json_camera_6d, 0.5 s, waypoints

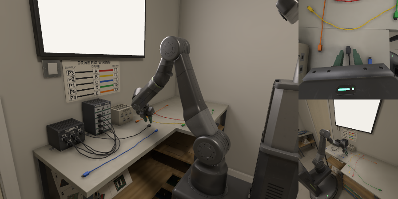R -6 142 1116, 22 73 64, 88 13 -46, 29. Base. Camera 459, 2 -97 -25
{"arm": {"position": [-0.006, 0.142, 1.116], "rotation": [0.422, -0.666, 0.616, 0.879, 0.133, -0.458], "gripper": 0.029}, "base": [0.000, 0.000, 0.000]}

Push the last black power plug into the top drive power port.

{"arm": {"position": [-0.004, 0.170, 1.126], "rotation": [0.398, -0.669, 0.627, 0.893, 0.126, -0.432], "gripper": 0.029}, "base": [0.000, 0.000, 0.000]}
